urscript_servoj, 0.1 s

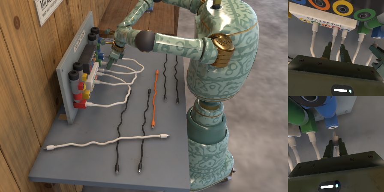R joints 104 28 -121 87 -124 60 -126, 605 -169 81, 42 -1 -91, -1 -100 0, 17. L joints 107 6 -116 79 -120 70 -121, 586 6 130, 42 -1 -91, -2 -100 1, 27. Torso joints 349. Base. Camera 311 1288 983, 5 -77 -64, -100 -7 1
servoj([1.8067, 0.4804, -2.1183, 1.5176, -2.1650, 1.0466, -2.1906]) # right
rq_move(215) # right
servoj([1.8593, 0.1026, -2.0296, 1.3814, -2.0932, 1.2291, -2.1094]) # left
rq_move(192) # left
set_torso([0.349])
set_base([0.000, 0.000, 0.0000])

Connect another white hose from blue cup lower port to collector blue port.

servoj([1.7968, 0.4666, -2.1120, 1.4747, -2.1418, 1.0388, -2.2208]) # right
rq_move(255) # right
set_base([0.000, 0.000, -0.0002])
